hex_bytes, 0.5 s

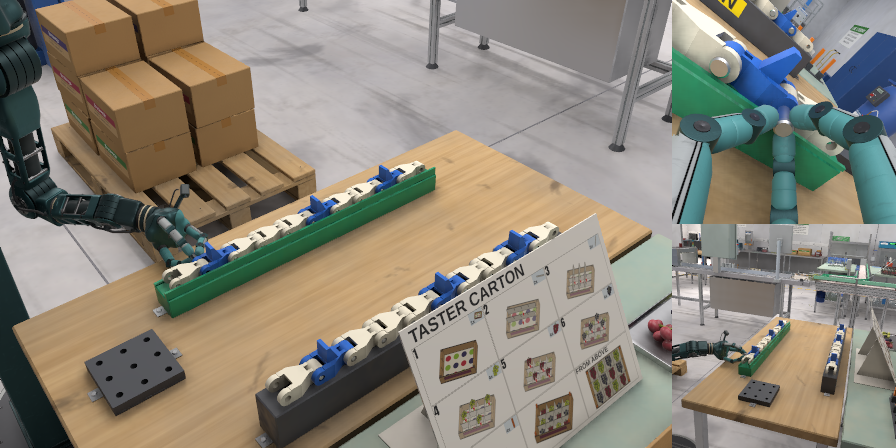R -323 861 1080, 60 0 -80, -79 -18 -59, 11, tips 0 -14 152, 12 7 152, -12 7 152. Base. Camera 921, -2 59 81, 100 4 0

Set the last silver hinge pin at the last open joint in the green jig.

800800800800800800DC88007B280F8498398107AE83B813800800800
